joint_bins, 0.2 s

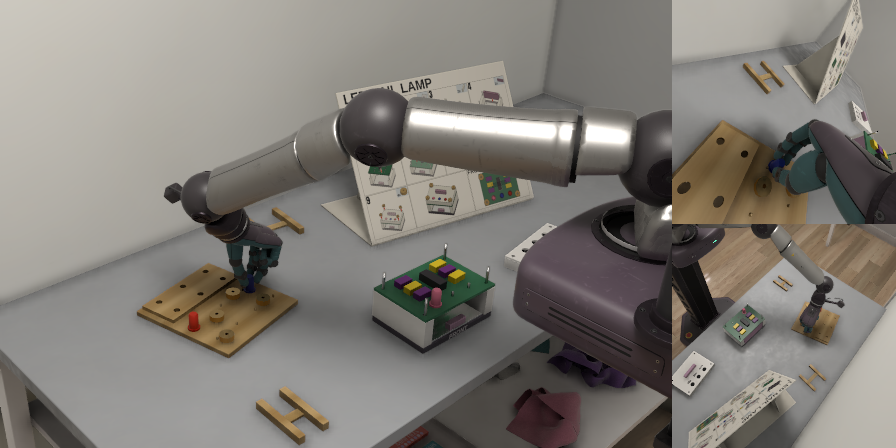R joints -32 92 -26 36 -9 66 115, 680 146 40, 0 0 -100, 17 -99 0, 8, tips 15 34 124, 24 58 126, 7 57 126, -10 41 58, -22 41 52. Torso joints 814. Base. Camera -356 961 891, 62 -61 -49, -69 -73 3

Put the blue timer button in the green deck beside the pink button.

125 115 127 145 129 127 129 0 128 128 128 128 128 128 128 128 128 127 129 127 128 128 128 128 128 128 128
